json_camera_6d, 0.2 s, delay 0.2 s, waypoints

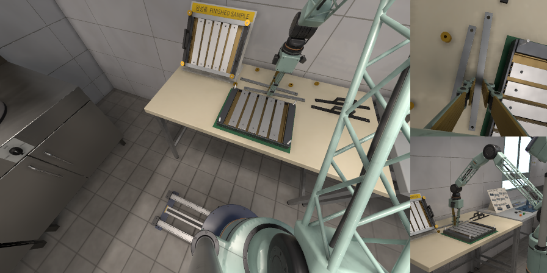R 405 -283 878, 0 51 86, -30 82 -49, 21. Base. Camera 634, 0 -51 -86
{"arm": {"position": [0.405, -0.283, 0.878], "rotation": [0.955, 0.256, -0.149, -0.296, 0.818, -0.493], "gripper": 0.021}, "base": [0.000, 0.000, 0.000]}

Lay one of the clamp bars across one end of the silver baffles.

{"arm": {"position": [0.395, -0.285, 0.846], "rotation": [0.955, 0.258, -0.148, -0.297, 0.820, -0.489], "gripper": 0.009}, "base": [0.000, 0.000, 0.000]}
